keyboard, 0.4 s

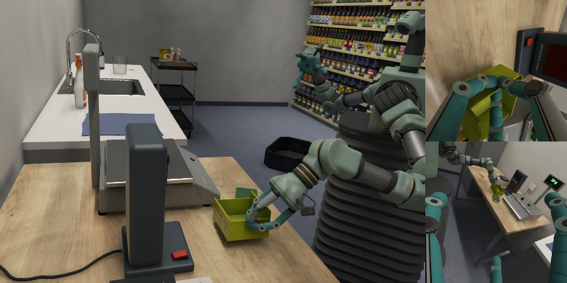R 427 183 1502, -30 19 -93, -95 7 32, 142, tips 0 -82 147, 71 41 147, -71 41 147. L 130 442 682, -69 71 -16, -47 -60 -64, 0, tips 0 8 145, 7 -2 146, -8 -5 147. Camera 513, 3 34 94, 100 -8 0

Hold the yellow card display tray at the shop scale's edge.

R> a1 L> a66 f5 w12 i1 q2 x1 index 0 -1 0 middle 0 1 0
